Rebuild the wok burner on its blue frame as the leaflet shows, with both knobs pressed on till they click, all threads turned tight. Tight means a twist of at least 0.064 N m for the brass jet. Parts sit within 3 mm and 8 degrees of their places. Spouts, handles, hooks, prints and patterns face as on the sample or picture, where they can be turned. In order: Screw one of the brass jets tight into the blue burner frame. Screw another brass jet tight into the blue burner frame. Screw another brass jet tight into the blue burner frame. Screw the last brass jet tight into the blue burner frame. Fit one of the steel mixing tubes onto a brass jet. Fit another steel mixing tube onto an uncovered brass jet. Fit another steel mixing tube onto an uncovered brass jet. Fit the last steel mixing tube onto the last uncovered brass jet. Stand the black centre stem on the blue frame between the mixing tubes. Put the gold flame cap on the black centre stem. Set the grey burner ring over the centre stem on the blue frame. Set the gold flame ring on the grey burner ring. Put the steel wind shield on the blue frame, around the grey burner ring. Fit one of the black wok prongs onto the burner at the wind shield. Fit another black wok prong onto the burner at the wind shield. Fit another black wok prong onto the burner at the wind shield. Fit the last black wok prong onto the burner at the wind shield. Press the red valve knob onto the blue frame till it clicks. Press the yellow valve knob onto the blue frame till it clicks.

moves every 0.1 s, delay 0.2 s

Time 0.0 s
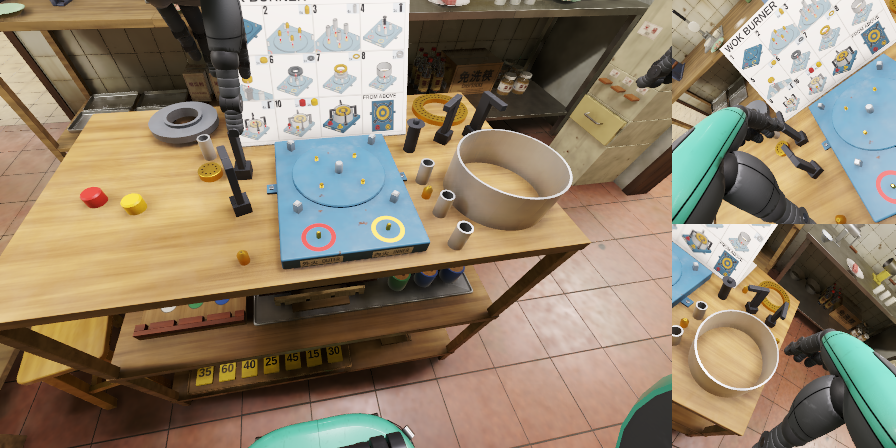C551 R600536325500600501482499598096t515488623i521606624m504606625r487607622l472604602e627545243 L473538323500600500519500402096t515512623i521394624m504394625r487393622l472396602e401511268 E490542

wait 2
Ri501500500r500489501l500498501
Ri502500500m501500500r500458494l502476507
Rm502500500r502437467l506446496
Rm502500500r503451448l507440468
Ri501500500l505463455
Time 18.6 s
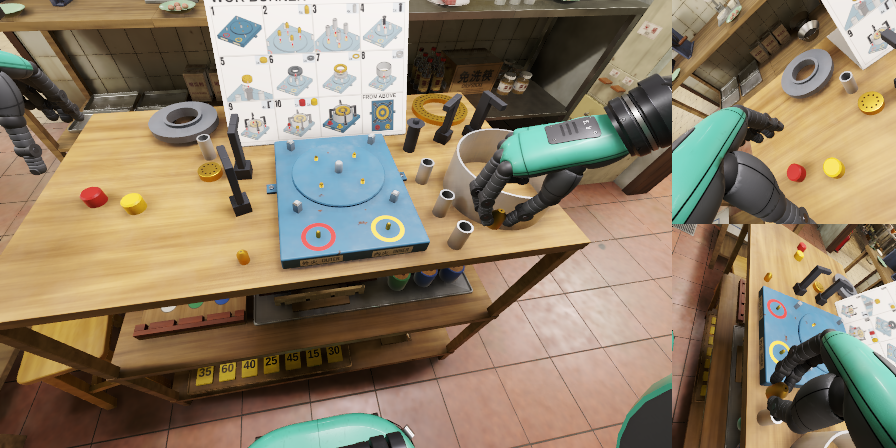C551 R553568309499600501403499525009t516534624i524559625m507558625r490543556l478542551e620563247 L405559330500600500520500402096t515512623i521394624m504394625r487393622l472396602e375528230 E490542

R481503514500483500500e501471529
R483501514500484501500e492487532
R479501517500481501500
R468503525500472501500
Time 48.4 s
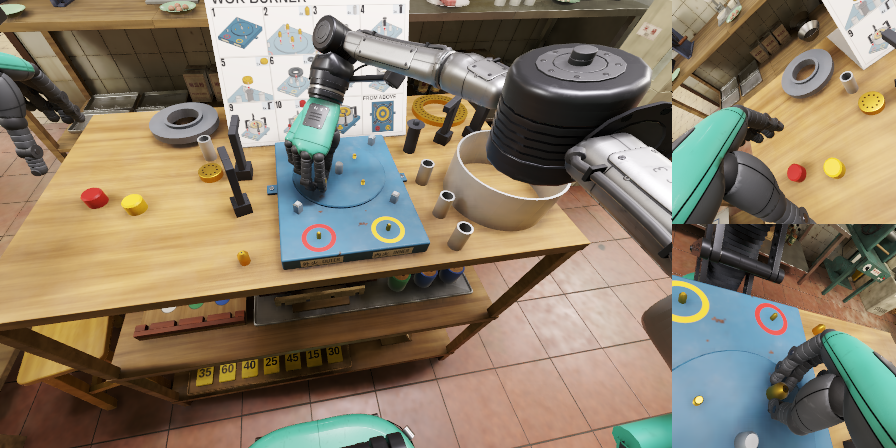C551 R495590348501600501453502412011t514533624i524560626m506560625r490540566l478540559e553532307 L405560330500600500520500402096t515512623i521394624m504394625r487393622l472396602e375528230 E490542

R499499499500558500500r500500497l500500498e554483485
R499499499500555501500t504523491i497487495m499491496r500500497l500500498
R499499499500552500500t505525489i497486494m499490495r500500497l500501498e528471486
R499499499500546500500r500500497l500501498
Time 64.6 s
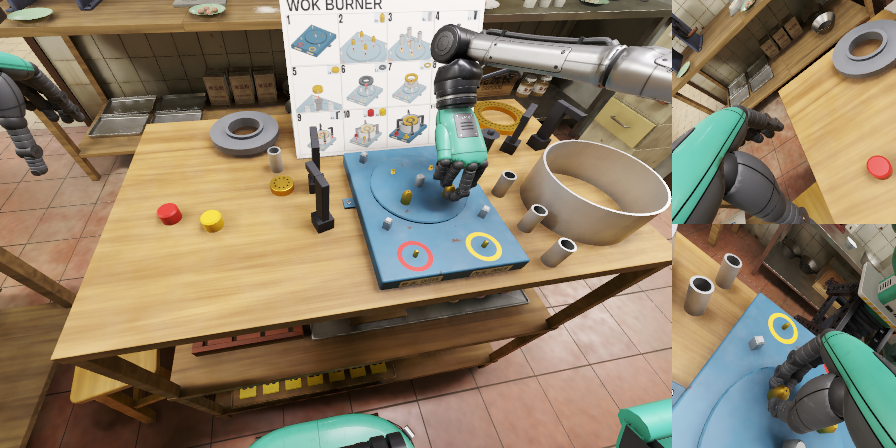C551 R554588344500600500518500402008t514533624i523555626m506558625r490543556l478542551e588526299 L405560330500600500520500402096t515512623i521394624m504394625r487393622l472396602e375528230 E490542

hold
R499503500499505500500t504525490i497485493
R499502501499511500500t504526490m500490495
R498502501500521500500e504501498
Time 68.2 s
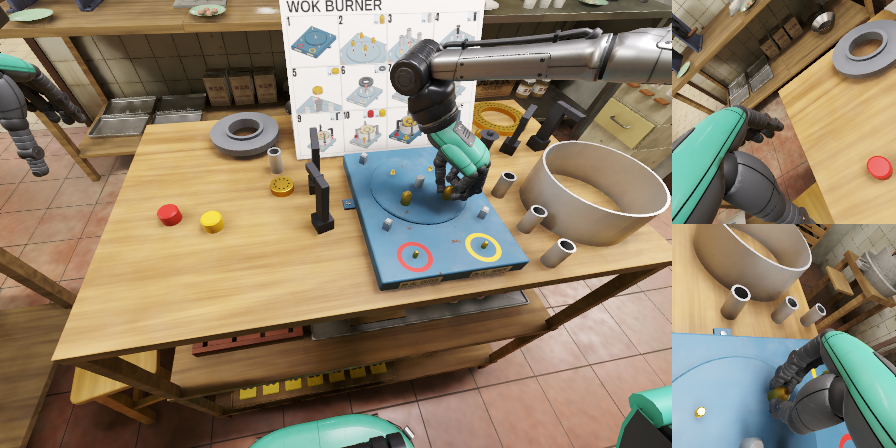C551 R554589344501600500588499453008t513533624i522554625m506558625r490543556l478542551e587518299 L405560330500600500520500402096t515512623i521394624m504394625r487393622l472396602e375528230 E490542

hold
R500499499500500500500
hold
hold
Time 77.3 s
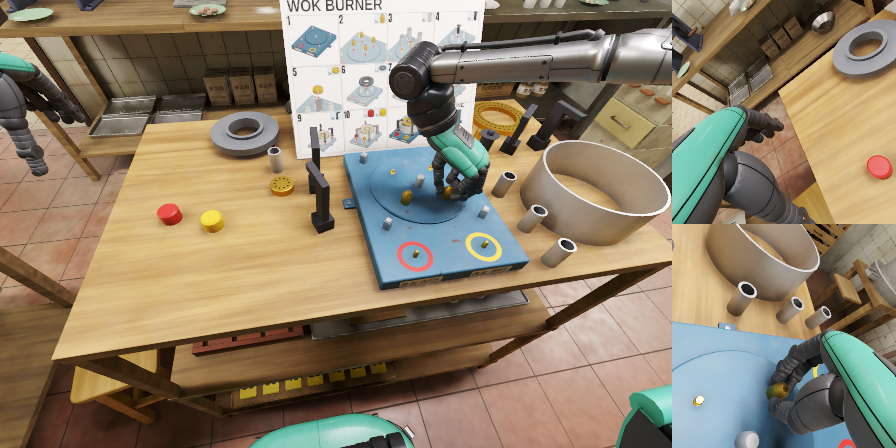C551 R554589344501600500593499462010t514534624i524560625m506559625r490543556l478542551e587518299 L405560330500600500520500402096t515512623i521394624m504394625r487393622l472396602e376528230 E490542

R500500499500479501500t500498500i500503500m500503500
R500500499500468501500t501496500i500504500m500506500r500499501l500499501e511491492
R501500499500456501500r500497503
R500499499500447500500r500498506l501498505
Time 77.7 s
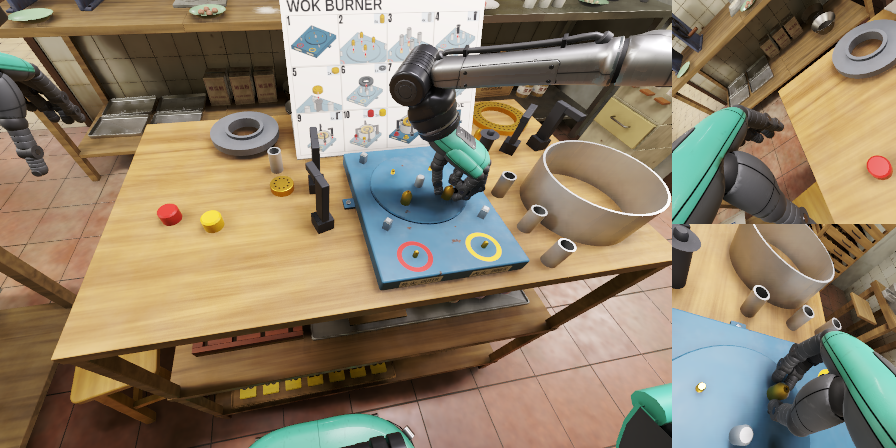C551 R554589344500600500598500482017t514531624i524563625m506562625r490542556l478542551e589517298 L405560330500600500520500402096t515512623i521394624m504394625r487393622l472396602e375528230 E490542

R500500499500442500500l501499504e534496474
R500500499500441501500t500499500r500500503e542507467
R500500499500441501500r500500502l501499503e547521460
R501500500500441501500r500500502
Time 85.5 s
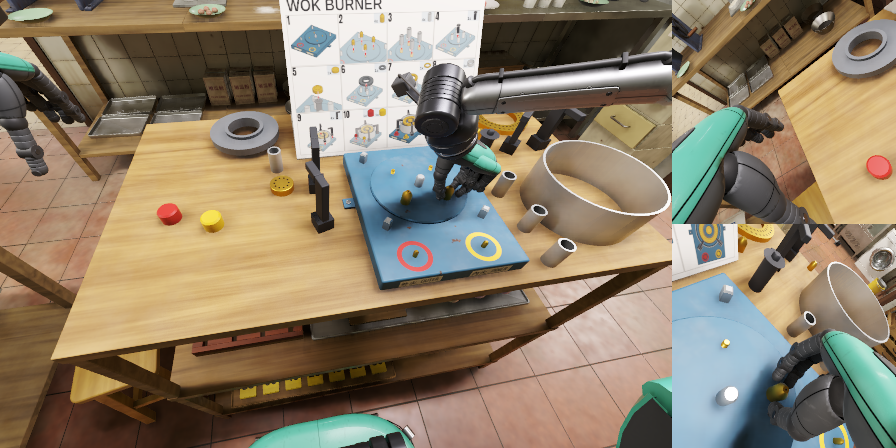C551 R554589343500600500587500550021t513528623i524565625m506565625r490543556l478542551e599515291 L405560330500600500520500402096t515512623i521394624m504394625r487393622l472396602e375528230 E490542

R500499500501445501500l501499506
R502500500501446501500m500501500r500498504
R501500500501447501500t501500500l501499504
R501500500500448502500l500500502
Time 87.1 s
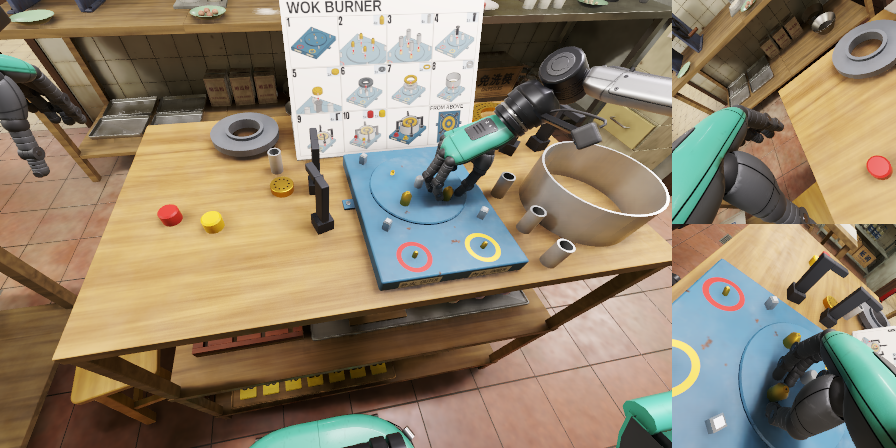C551 R554590344499600500402499480024t515527624i524566625m506567625r490540566l479539559e615527277 L405560330500600500520500402096t515512623i521394624m504394625r487393622l472396602e375529230 E490542

R500500500500444500500
R500500500500445500500e461495529
R500500500500446500500
R500499500500460499500e475494515
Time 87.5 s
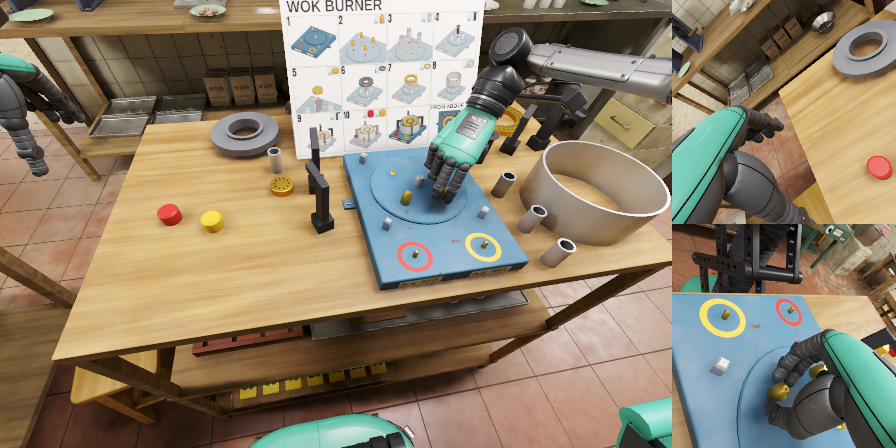C551 R554590344499600500444499417024t515527624i524566625m506567625r490540566l479539559e600526292 L405560330500600500520500402096t515512623i521394624m504394625r487393622l472396602e375529230 E490542

R500500500500480499500
hold
hold
hold
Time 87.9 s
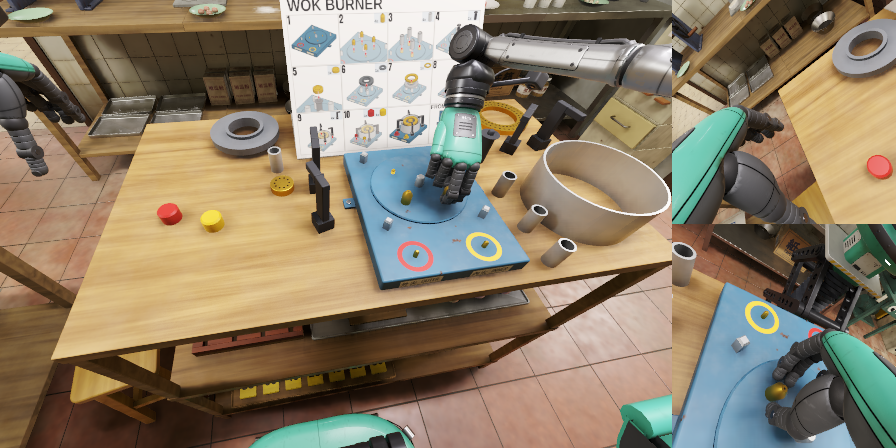C551 R554589344499600499486499401024t515527624i524566625m506567625r490540566l479539559e590524298 L405560330500600500520500402096t515512623i521394624m504394625r487393622l472396602e376529230 E490542

R501500499500501499500t500504500i500497500m500497500
R501500499500502499500t500505500i500496500m500496500
R501500500500505500500m500496500
R501500500500510500500t500504500i500496500m500496500
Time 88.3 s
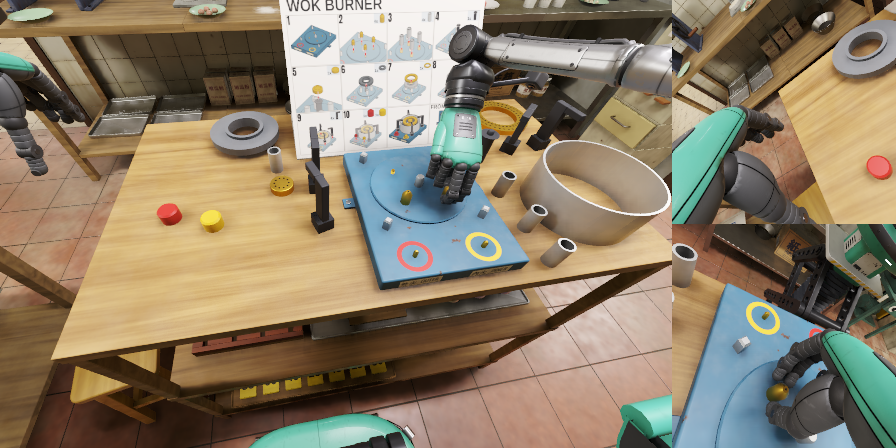C551 R554589344500600499485499401020t515529624i524564625m506565625r490540566l479539559e590524298 L405560330500600500520500402096t515512623i521394624m504394625r487393622l472396602e375529230 E490542

R501500500500520500500t500504500i500496500m500496500
R501499499500530500500t500499500i500496500m500496500
R501499499500542500500t500501500i500501500m501500500e527500482
R501500499500550499500t501511497i499497499m500496498r500500499l500500499
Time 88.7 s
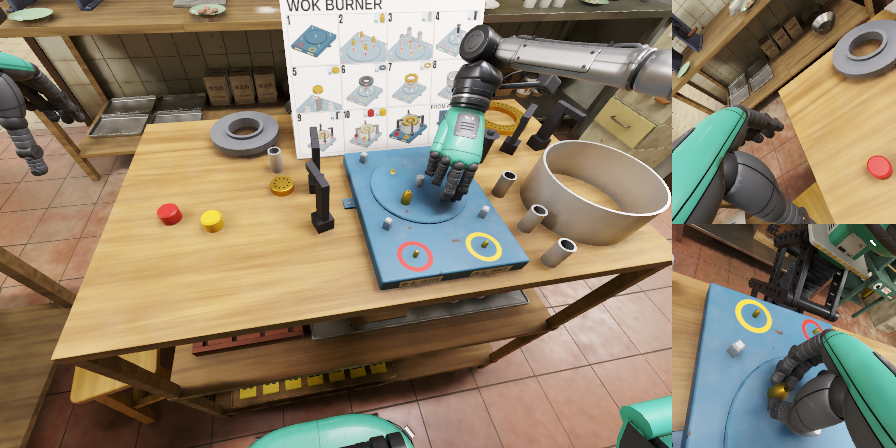C551 R554589344500600499466499406012t515533625i524560625m506561625r490540566l479539559e592525297 L405560330500600500520500402096t515512623i521394624m504394625r487393622l472396602e376529230 E490542

R501499500500554499500t503521493i498493498m500492496r500500497l501500497e537498468
R500499499501555500500t504525490i498489496m499487494
R500499499501556500500i498489496r500500497l501501497
R500499499501556500500i498488495m499487494r500500497e533501458
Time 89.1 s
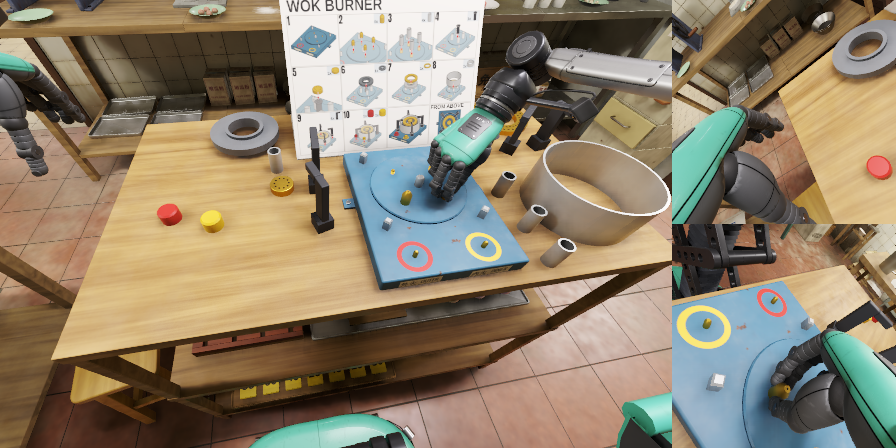C551 R554590344501600499414500449010t515535624i523559625m506561625r490540564l479539558e605525288 L405560330500600500520500402096t515512623i521394624m504394625r487393622l472396602e375529230 E490542

R500499500500555500500t503523491r500500497l500500498
R499499500500554500500r500500497l500500498
R500499500501550500500i498489496l500500498
R500499500501546499500r500501497l500501498
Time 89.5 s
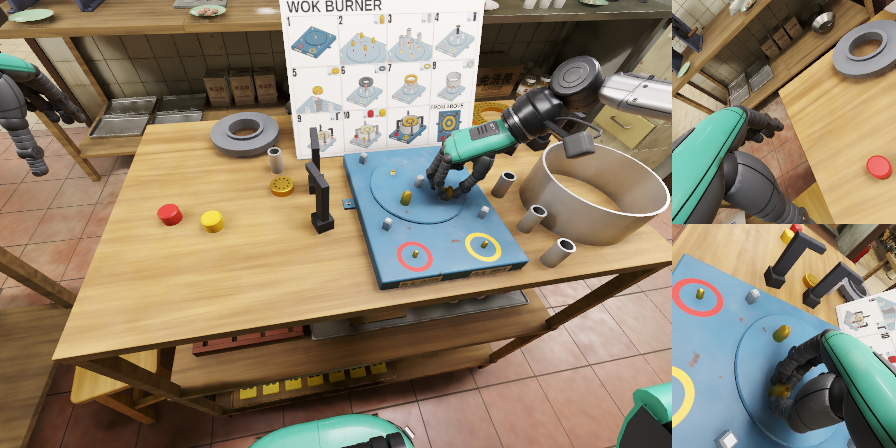C551 R554590343500600499403500524008t515535624i524558625m506560625r490540560l479540555e618526272 L405560330500600500520500402096t515512623i521394624m504394625r487393622l472396602e375529230 E490542

R500499500500544499500
R500499500500544500500
R500499500500544500500r499501499l500501499
R500499500500547499500
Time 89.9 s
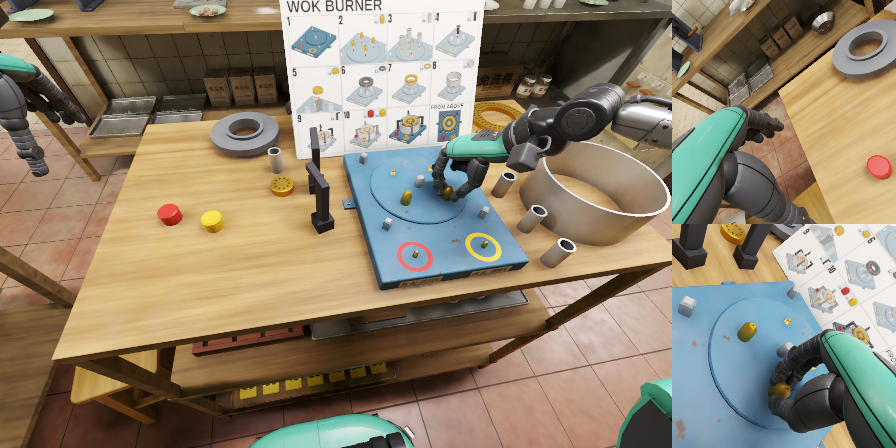C551 R554590343500600500436500577008t515536624i524558625m506560625r491541557l479541552e624529262 L405560330500600500520500402096t515512623i521394624m504394625r487393622l472396602e375529230 E490542

R500499501500549499500
R500499501500552499500m500487494r500502499l500500499
R501499501500554499500
R501499501500556499500
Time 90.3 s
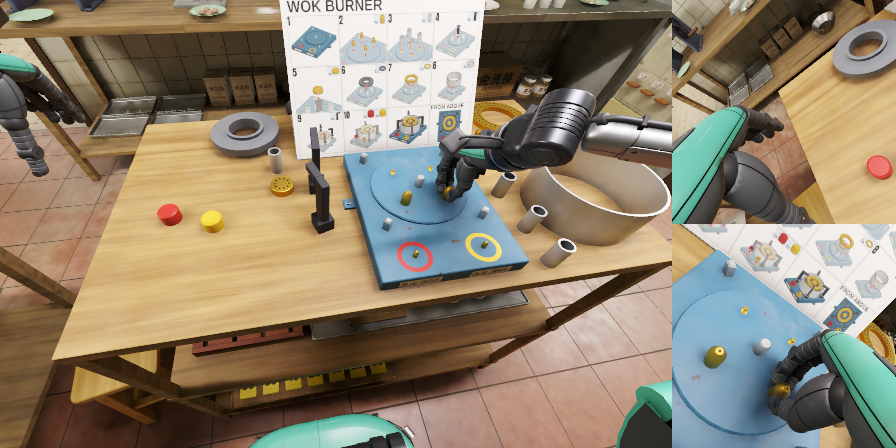C551 R554590343500600500496500600008t515536624i524559625m506560625r490542556l478542552e622528265 L405560330500600500520500402096t515512623i521394624m504394625r487393622l472396602e376529230 E490542

R501499500500556499500
R501499500500556499500e462491543
R501499500499556499500
R502499499499556499500
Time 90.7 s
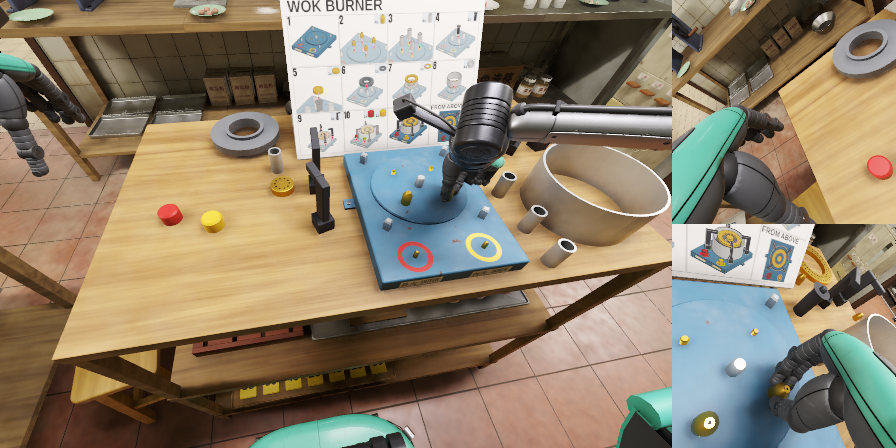C551 R553590343500600501567500575008t513535624i524558625m506561625r490543556l478542551e612524281 L405560330500600500520500402096t515512623i521394624m504394625r487393622l472396602e376529230 E490542

R502499498499555499500e466497526
R502499498499545499500t511524491i498493497m499485493e471490519
R502499497499532499500
R500499498500491501500t516523491i498496498m498484493e507504496
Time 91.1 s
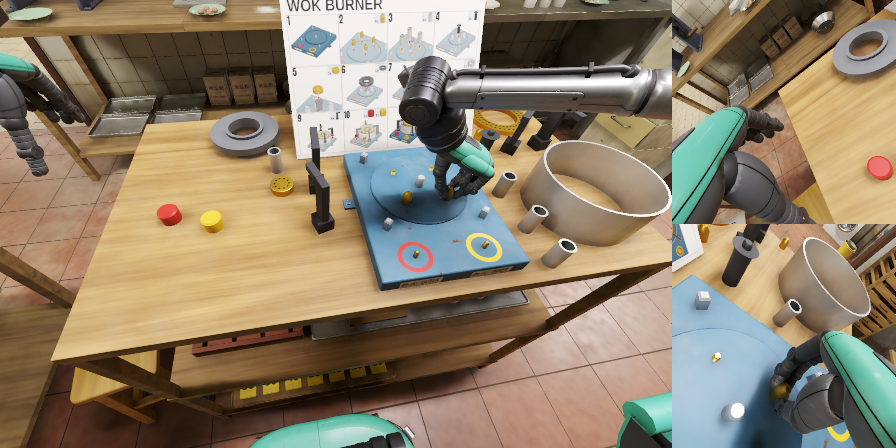C551 R553590344500600501600500508006t507536623i524554624m507561625r490543556l478542551e597523294 L405560330500600500520500402096t515512623i521394624m504394625r487393622l472396602e376529230 E490542

R500499498500481501500t518524490m498484492
hold
hold
Rt516524490i498493497
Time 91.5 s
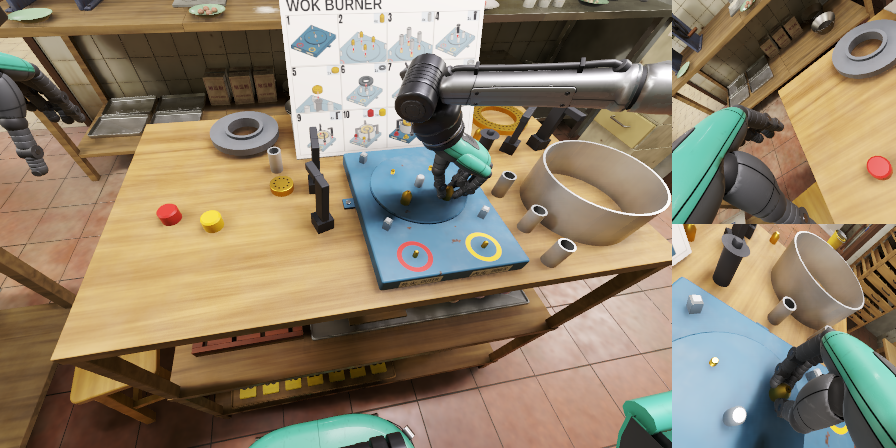C551 R553590344500600501600499510007t508536623i524556624m507562625r490543556l478542551e595523295 L405560330500600500520500402096t515512623i521394624m504394625r487393622l472396602e375529230 E490542

R500500500500500500500
hold
hold
hold
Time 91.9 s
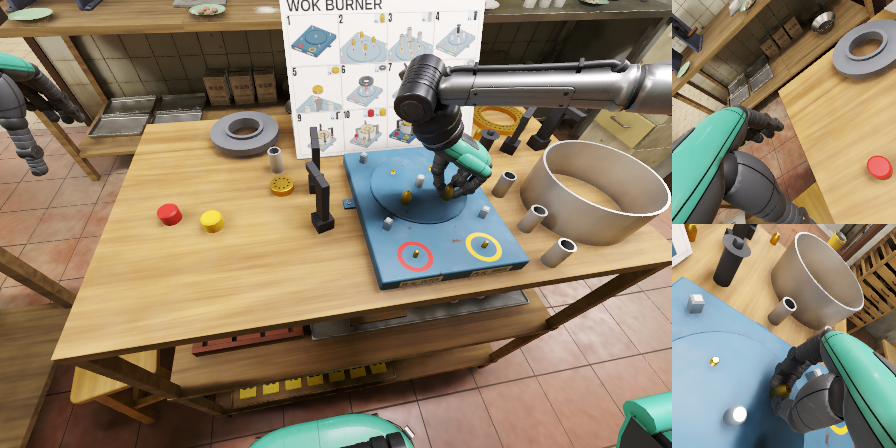C551 R553590344501600501599499510007t512536624i524556624m507562625r490543556l478542551e595523295 L405560330500600500520500402096t515512623i521394624m504394625r487393622l472396602e375529230 E490542

R501499499t510518493i498495498m498487494
Rt504506498i499498499m499495498
Rt500499500i500501500m501500500
R501497498500500501500t500499500i500502500m501501500
R501488499500495501500t500499500i500502500m501502500
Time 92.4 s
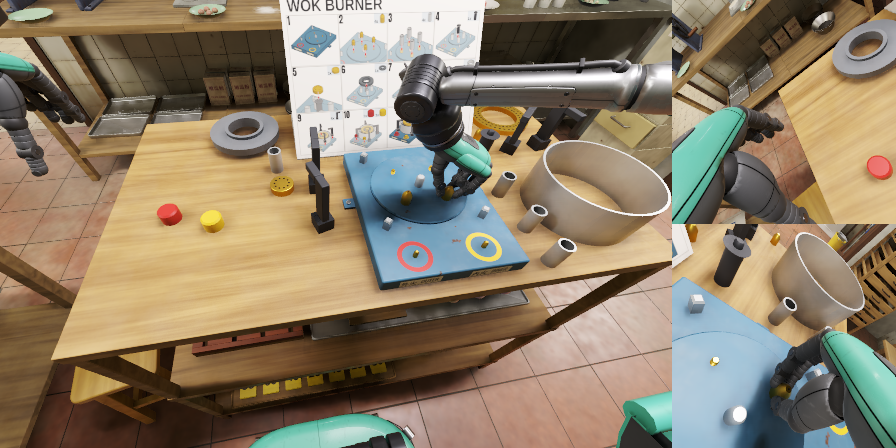C551 R553590344501600501599499510008t513536624i523556624m506562625r490543556l478542551e595523295 L405560330500600500520500402096t515512623i521394624m504394625r487393622l472396602e376529230 E490542

R503478503500489500500t500499500i500502500m500502500
R510474516500482500500t501494500i500505500m500505500r500499501l500499501
R519478530500477501500t501488500i500513501m499510500r500499502
R526485541500474501500t502485500i500517501m499513500r500498506l501498505
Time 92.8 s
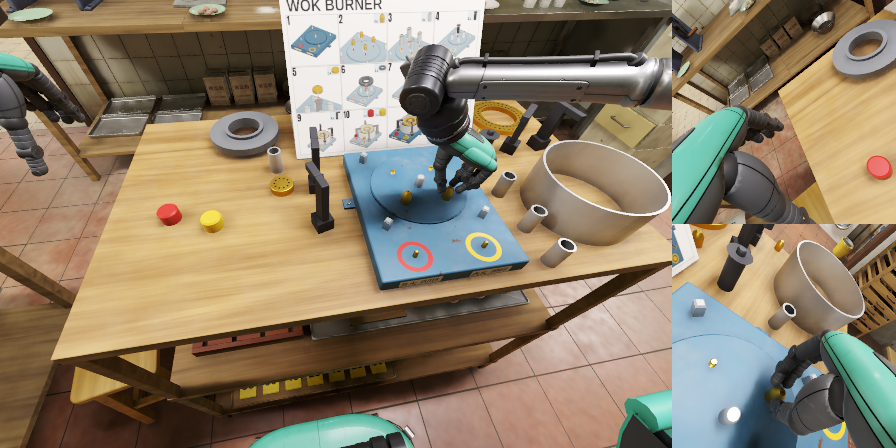C551 R554585345500600501598500517013t512533624i524558624m507565626r490543556l478542551e597521294 L405560330500600500520500402096t515512623i521394624m504394625r487393622l472396602e375529230 E490542

R529490546500473500500i500512501m499509500r500499504l501499504e512496489
R530493547500473500500m500503499r500499507
R529493548501473500500i500502500l500500502
R529494547501473500500m500499500r500499503
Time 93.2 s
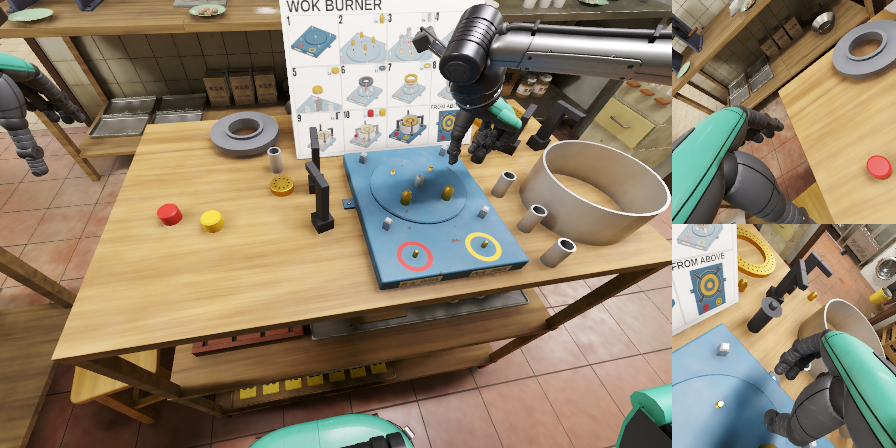C551 R562579359499600500587501549042t514519624i524575625m506578626r490541561l478539555e603519289 L405560330500600500520500402096t515512623i521394624m504394625r487393622l472396602e375529230 E490542

R530494547501473500500r500500502l500500502
R530494548501473501500r500500501
R529495548501473501500l500500502
R529498547501473501500
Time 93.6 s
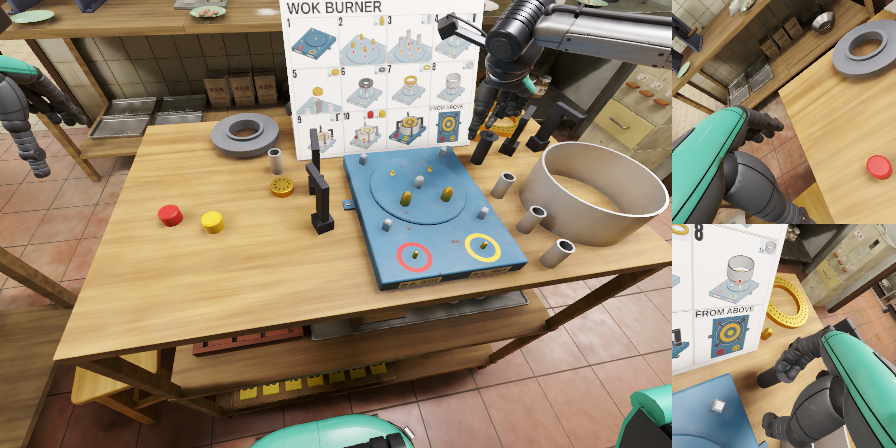C551 R574576379500600499563501578045t515517624i524577625m506577625r490540565l478539557e605521287 L405561330500600500520500402096t515512623i521394624m504394625r487393622l472396602e375529230 E490542

R528505545501474500500l501500501
R523520538502474500500l501500501
R516533528502475500500
R510536515501480501500
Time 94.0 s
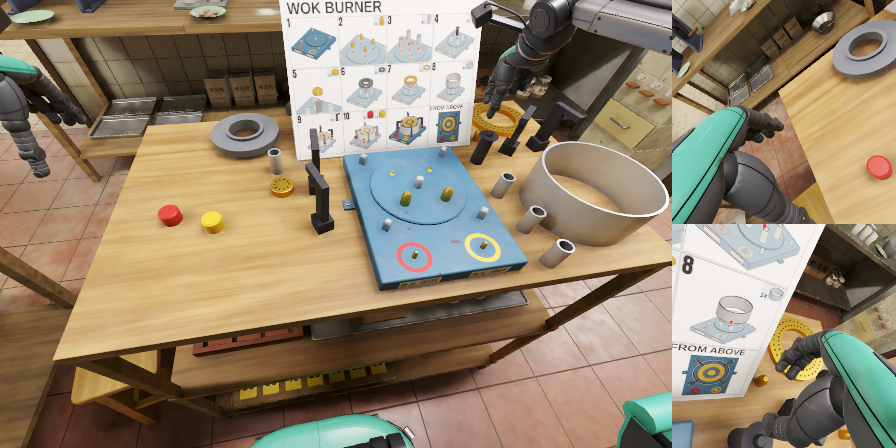C551 R586575397500600498530502595045t515517624i524577625m506577625r490540566l478539559e600524292 L405560330500600500520500402096t515512623i521394624m504394625r487393622l472396602e375529230 E490542

R504529506501486501500
R501517501501492500500
R499506500
hold
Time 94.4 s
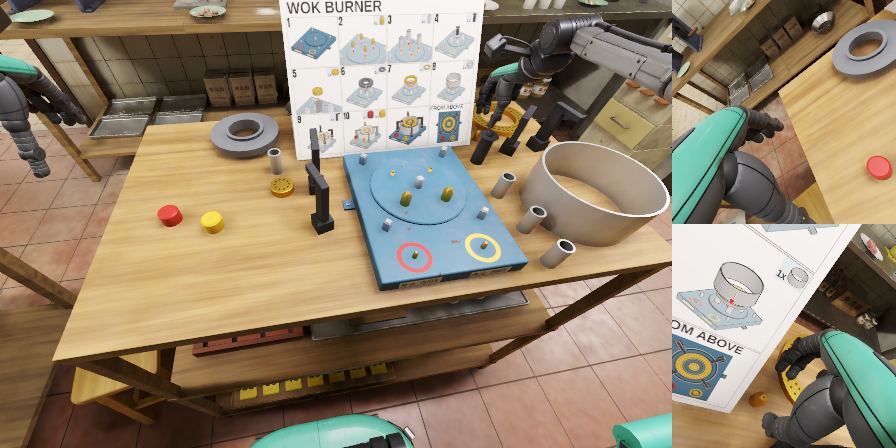C551 R590588405500600499502501600045t515517624i524577625m506577625r490540566l479539560e593532297 L405560330500600500520500402096t515512623i521394624m504394625r487393622l472396602e375529230 E490542

hold
hold
R500506499t500505500i500495500m500495500
R500512498e502501499
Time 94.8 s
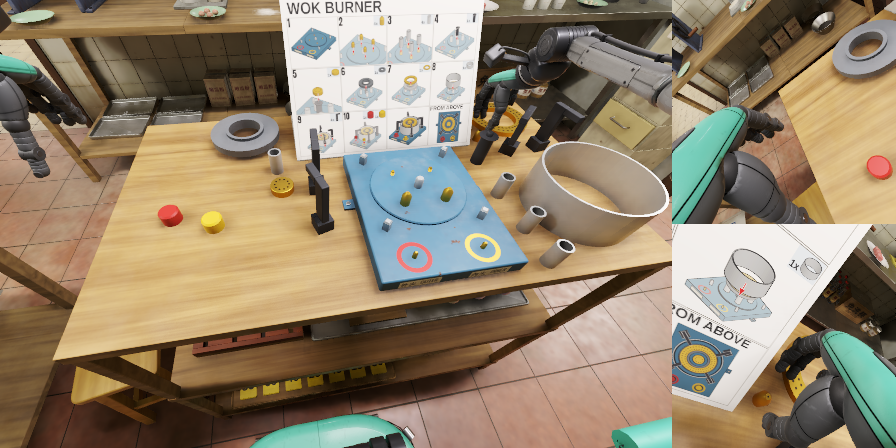C551 R590589405501600499499501600045t515517624i524577625m506577625r490540566l479539560e593533297 L405560330500600500520500402096t515512623i521394624m504394625r487393622l472396602e375529230 E490542

R500516498i500495500m500495500
R500515499t500504500i500495500m500495500
R499515500i500495500m500495500
R500513500t500503500i500495500m500495500
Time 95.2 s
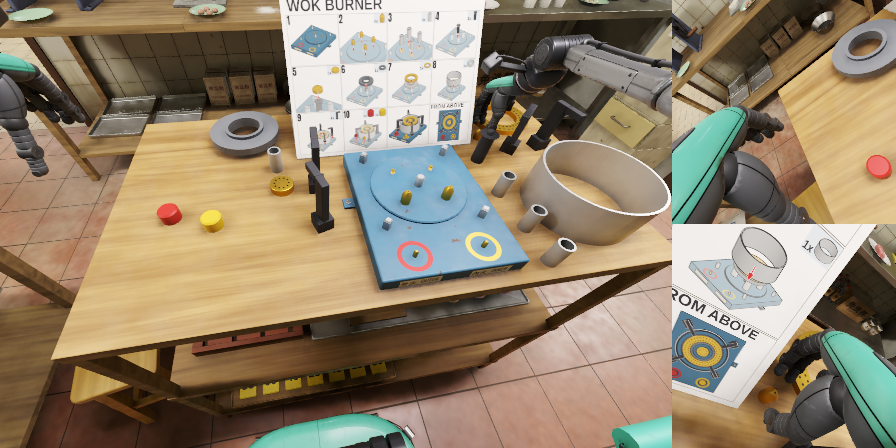C551 R590593404500600499499501600035t515521624i524571625m506571625r490540566l479539560e593533297 L405560330500600500520500402096t515512623i521394624m504394625r487393622l472396602e375529230 E490542

R500508500t500504500i500495500m500495500
R500503500501500501500i500495500m500495500
Rt500504500i500495500m500495500
R501499499t500504500i500495500m500495500
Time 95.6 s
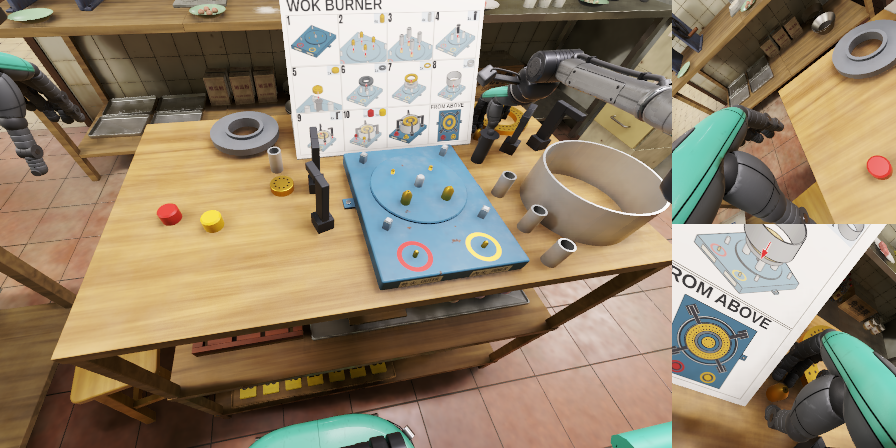C551 R590598404500600499499501600024t515525624i524565625m506565625r490540566l479539560e592536297 L405560330500600500520500402096t515512623i521394624m504394625r487393622l472396602e375529230 E490542

Rt500504500i500495500m500495500
Rt500504500i500495500m500495500
Rt500504500i500495500m500494500
Rt500501500i500499500m500499500
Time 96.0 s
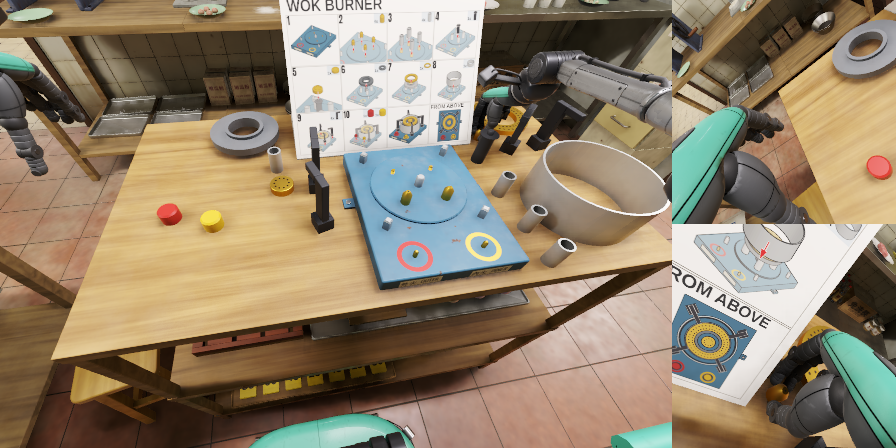C551 R590598404500600500499500600014t515530624i524559626m506559626r490540566l479539560e593536297 L405560330500600500520500402096t515512623i521394624m504394625r487393622l472396602e375529230 E490542

Rt501510497i499497498m500496497r500500499l500500499
Rt502518494i498493497m499493496r500500497l500500497
Rt502522492i498490496m499490495
R500493500t502520493r500500497l501500497
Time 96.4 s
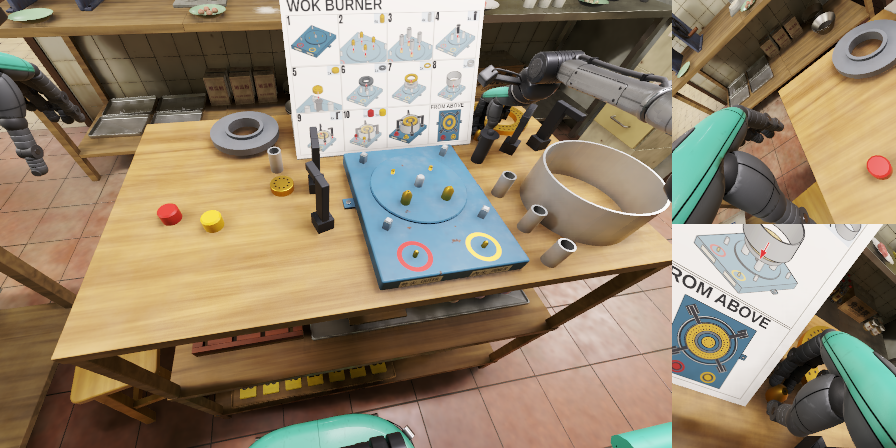C551 R590598404500600500499500600011t515531624i524557625m507557625r490540566l479539559e593536297 L405560330500600500520500402096t515512623i521394624m504394625r487393622l472396602e375529230 E490542

R500481500i497488496m499490495r500500497
R500466500r500500497l501501498
R499454500m500490495r500500497l500500498
R499446500
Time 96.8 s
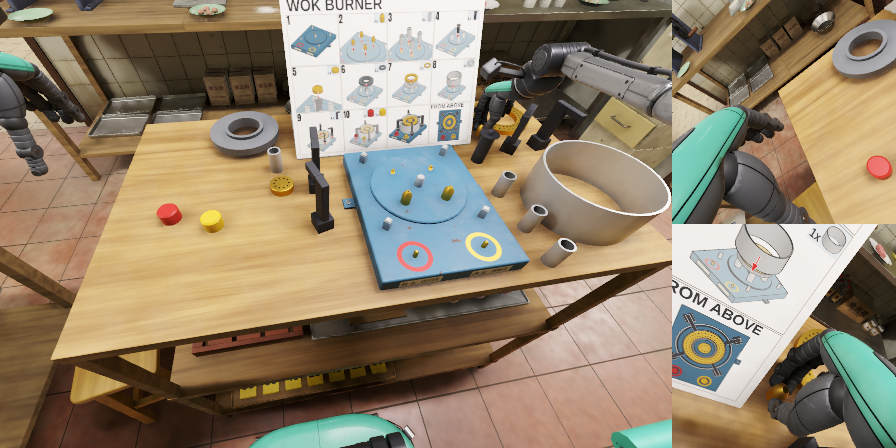C551 R590593404500600500499500600009t515532624i524557625m505556625r490540561l479540555e593535297 L405560330500600500520500402096t515512623i521394624m504394625r487393622l472396602e375529230 E490542

R498443499t503520493r500501497l500500498e501475498
R493449493499496500500
R486459486500489500500
R480474480500480500500r499501498l500501499
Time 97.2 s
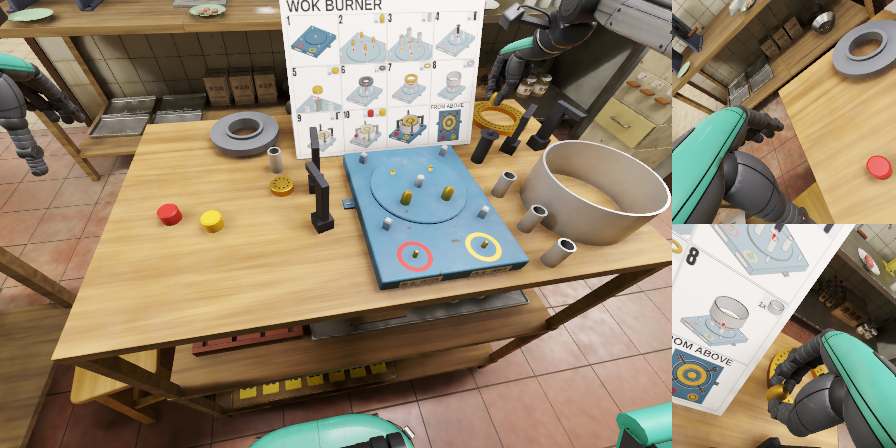C551 R590572404500600500499500600009t515532624i523557626m506556625r490541558l479540553e595527296 L405560330500600500520500402096t515512623i521394624m504394625r487393622l472396602e375529230 E490542

R479488478500471500500
R478501477499464500500
R479508478500462501500t502520493r500502499l500501499
R478511478500462501500e502508499
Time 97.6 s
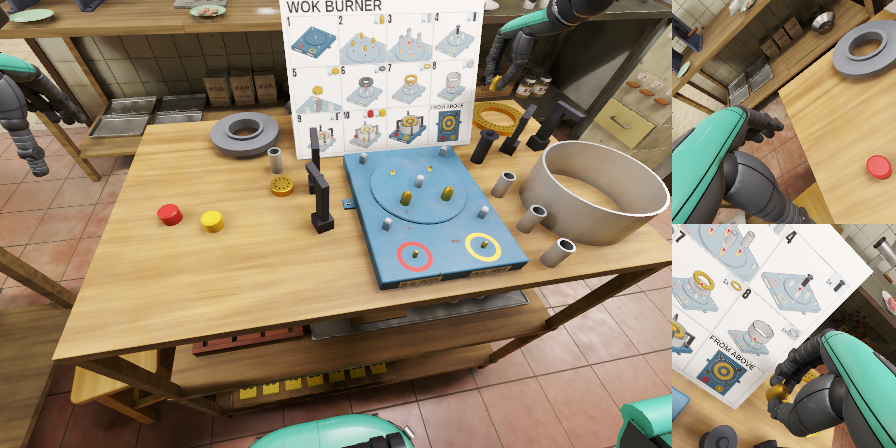C551 R582563396500600500468500595009t515532624i523557626m506556625r490542556l478541552e600523292 L405560330500600500520500402096t515512623i521394624m504394625r487393622l472396602e375529230 E490542

R479512478500462501500e497507504
R478512478499462501500e492507506
R478512478499462501500
R478512478500462501500
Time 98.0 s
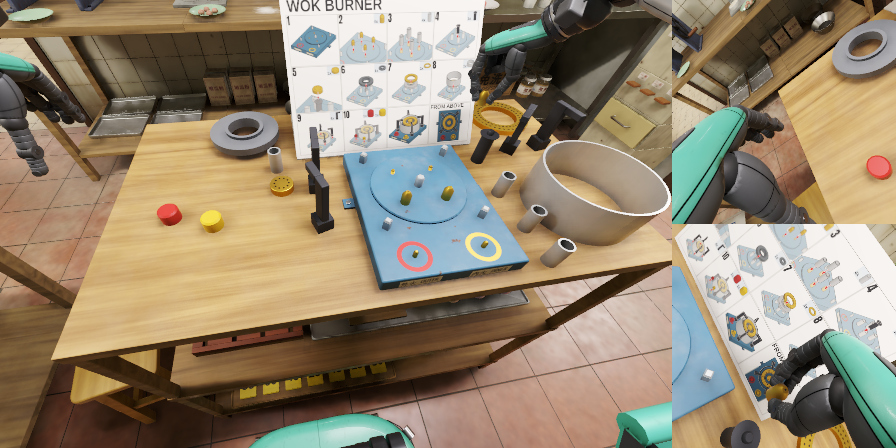C551 R573567387501600500425500566009t515532624i523557626m506556625r490543556l478542551e602526291 L405560330500600500520500402096t515512623i521394624m504394625r487393622l472396602e375529230 E490542

R479512479500461501500
R479512479500462501500
R478512478499462501500
R478513478499462500500
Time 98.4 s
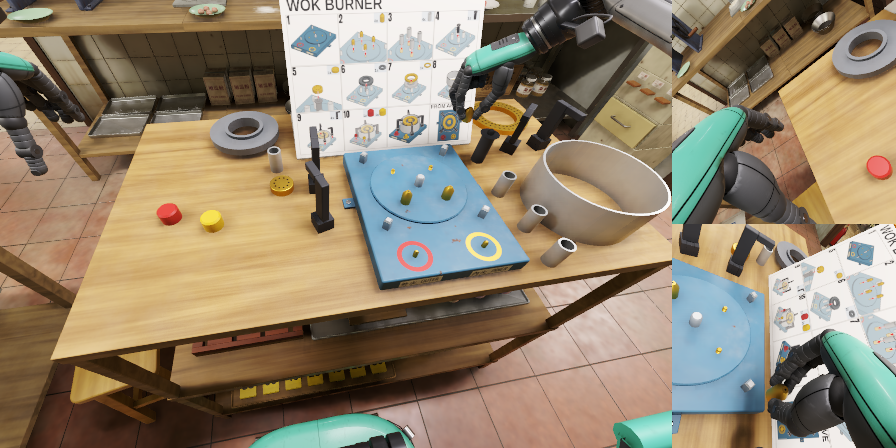C551 R566571379500600500403500525009t515532624i523557626m506556625r490543556l478542551e597529294 L405560330500600500520500402096t515512623i521394624m504394625r487393622l472396602e375529230 E490542

R478512478499462500500e476501512
R479512478500463500500
R480511479500464500500
R484514483499471500500
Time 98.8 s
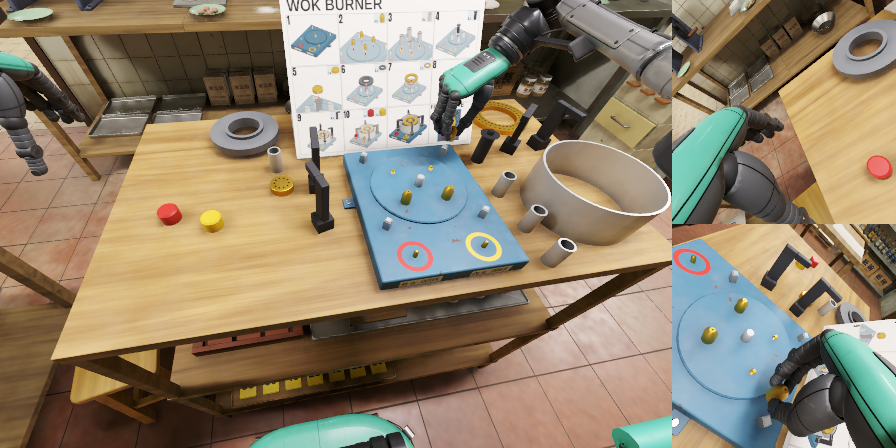C551 R556577370500600500406500466009t515532624i523557626m506556625r490543556l478542551e588532299 L405560330500600500520500402096t515512623i521394624m504394625r487393622l472396602e375529230 E490542

R489517489499482500500
R495515494499492500500
R498509497
hold
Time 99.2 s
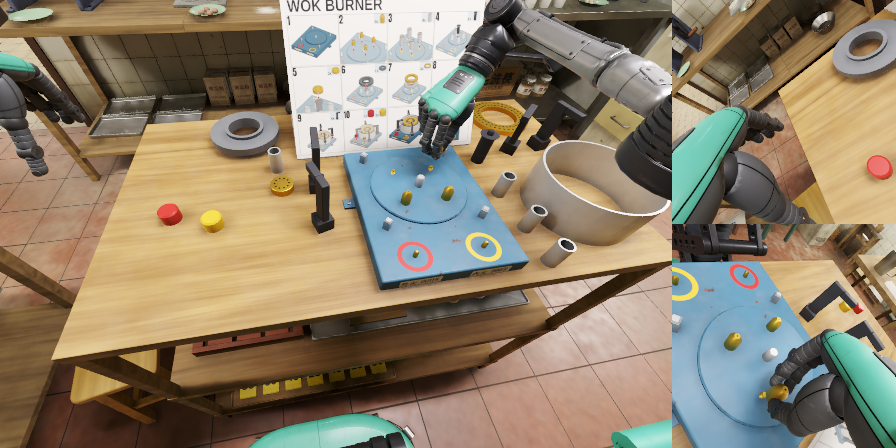C551 R551582364500600500423500437009t515532624i523557626m506556625r490543556l478542551e582533302 L405560330500600500520500402096t515512623i521394624m504394625r487393622l472396602e376529230 E490542

hold
hold
hold
R500502500
R499505499
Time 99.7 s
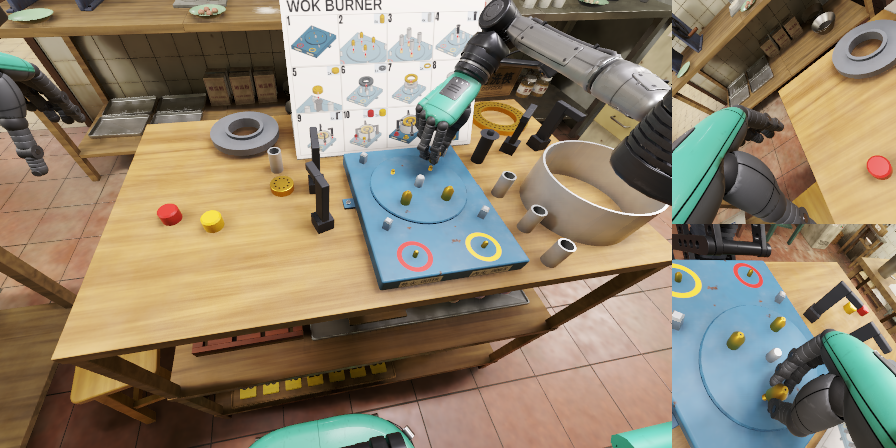C551 R550585363500600500424500435009t515532624i523557626m506556625r490543556l478542551e582535302 L405560330500600500520500402096t515512623i521394624m504394625r487393622l472396602e375529230 E490542

R499506498
R499506499
R500505499
R500505500
